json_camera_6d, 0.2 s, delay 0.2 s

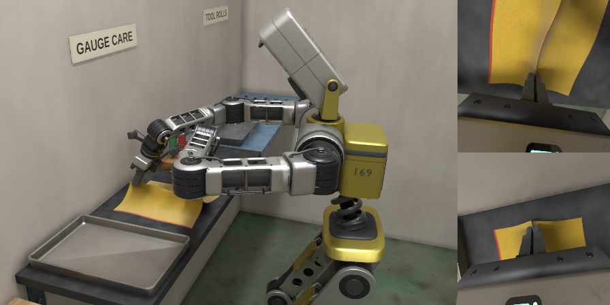R -303 96 1415, -44 77 47, 30 -37 88, 2. L -110 132 1339, -20 87 45, 39 -35 85, 2. Base. Camera 1553, 1 -92 -39
{"right": {"position": [-0.303, 0.096, 1.415], "rotation": [-0.845, -0.529, 0.069, 0.301, -0.366, 0.880], "gripper": 0.002}, "left": {"position": [-0.110, 0.132, 1.339], "rotation": [-0.898, -0.348, 0.270, 0.393, -0.354, 0.849], "gripper": 0.002}, "base": [0.000, 0.000, 0.000]}

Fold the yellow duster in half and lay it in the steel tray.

{"right": {"position": [-0.297, 0.023, 1.390], "rotation": [-0.769, -0.597, 0.229, 0.495, -0.330, 0.803], "gripper": 0.004}, "left": {"position": [-0.134, 0.076, 1.276], "rotation": [-0.773, -0.431, 0.466, 0.611, -0.304, 0.731], "gripper": 0.005}, "base": [0.000, 0.000, 0.000]}
